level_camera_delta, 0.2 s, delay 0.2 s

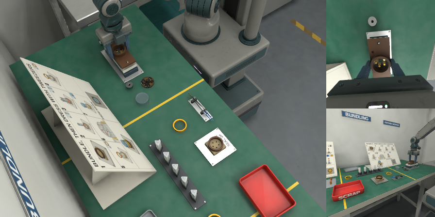R -201 911 775, 0 100 1, 83 0 55, 55. Camera 980, -4 86 50, 100 5 0

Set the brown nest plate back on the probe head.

R500509500500500500491
